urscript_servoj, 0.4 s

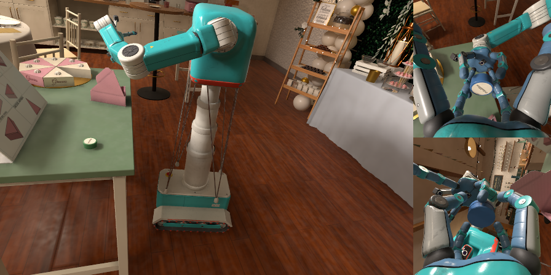R joints 28 25 -31 75 -24 63 -64, 473 -75 995, 7 90 43, -68 35 -64, 69, tips 0 -41 123, 42 0 123, 0 41 123, -42 0 123. L joints 63 25 -50 85 -82 56 -84, 472 -79 1024, -6 -84 -53, -73 -33 60, 123, tips 0 98 106, 99 0 106, 0 -38 124, -37 0 124. Torso joints 471. Base. Camera 178 1215 1346, -14 -84 -52, -99 7 15
servoj([0.4878, 0.4397, -0.5478, 1.3071, -0.4187, 1.0949, -1.1091]) # right
rq_move(116) # right
set_thumb([0.000, -0.041, 0.123]) # right
set_index([0.042, 0.000, 0.123]) # right
set_middle([0.000, 0.041, 0.123]) # right
set_ring([-0.042, 0.000, 0.123]) # right
servoj([1.1040, 0.4418, -0.8721, 1.4876, -1.4322, 0.9720, -1.4707]) # left
rq_move(7) # left
set_thumb([0.000, 0.098, 0.106]) # left
set_index([0.099, 0.000, 0.106]) # left
set_middle([0.000, -0.038, 0.124]) # left
set_ring([-0.037, 0.000, 0.124]) # left
set_torso([0.471])
set_base([0.000, 0.000, 0.0000])

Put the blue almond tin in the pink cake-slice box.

servoj([0.4507, 0.4855, -0.5230, 1.2785, -0.4041, 1.1686, -1.1197]) # right
rq_move(41) # right
set_thumb([0.000, -0.059, 0.123]) # right
set_index([0.060, 0.000, 0.123]) # right
set_middle([0.000, 0.060, 0.123]) # right
set_ring([-0.060, 0.000, 0.123]) # right
servoj([1.1001, 0.4626, -0.8636, 1.5064, -1.4239, 0.9806, -1.4684]) # left
rq_move(38) # left
set_index([0.098, 0.000, 0.106]) # left
set_middle([0.000, -0.024, 0.122]) # left
set_ring([-0.025, 0.000, 0.122]) # left
set_base([0.000, 0.000, -0.0002])
